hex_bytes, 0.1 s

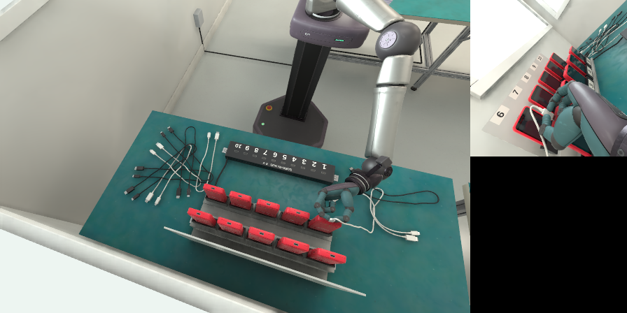R 220 601 103, -32 -3 -95, -95 2 32, 2, tips 20 34 107, 18 56 109, 7 45 63, -10 43 56, -22 42 51. Base. Camera 754, -5 89 45, 100 6 0

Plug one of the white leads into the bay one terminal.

7FE8028087F17A97F3FFF800800800800800800800800800800800800800800800800800800
